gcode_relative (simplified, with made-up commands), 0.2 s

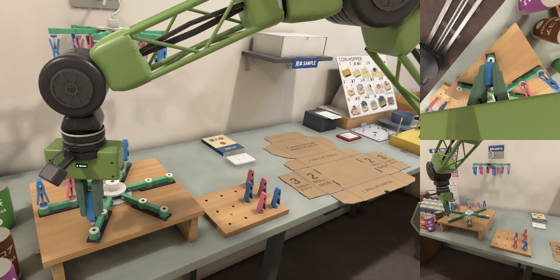R 987 287 144, 0 0 -100, 99 16 0, 12. Base. Camera 751 712 497, 8 -92 -40, -99 -11 7

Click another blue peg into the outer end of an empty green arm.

G91 G1 X1.4 Y-2.6 Z-6.6 A0.0 B0.0 C0.0 S0.0
